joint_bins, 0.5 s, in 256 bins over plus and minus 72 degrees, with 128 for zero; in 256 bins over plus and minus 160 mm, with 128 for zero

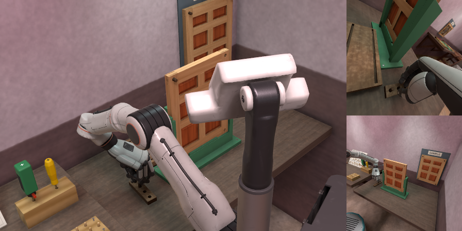R joints 18 52 71 -59 103 109, 595 -287 61, 0 0 -100, -87 -50 0, 14, tips 21 49 177, 34 84 178, 9 84 178, -14 57 94, -30 56 84. Torso joints 430. Base. Camera -240 603 1133, 49 -67 -55, -83 -56 -5

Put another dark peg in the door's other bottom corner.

128 130 128 129 126 130 24 128 129 128 128 127 128 128 126 128 128 128 128 128 128 128 128 128 128 128
